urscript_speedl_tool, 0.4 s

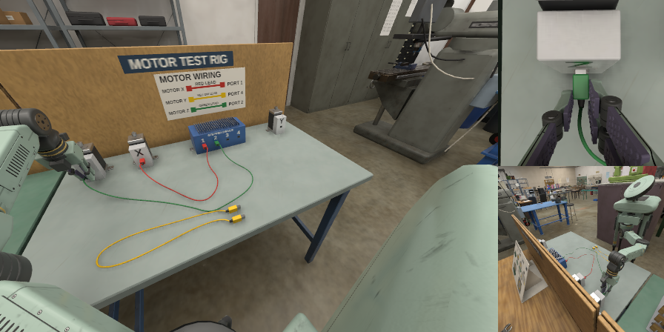R -590 402 457, -18 94 30, 90 3 44, 17. Base. Camera 1340, 0 62 79, 100 0 0

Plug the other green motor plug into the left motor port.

speedl(in_tool([0.016, 0.000, 0.006, 0.00, 0.00, 0.00]), a=5)
rq_move(255)
set_base([0.000, 0.000, 0.000])
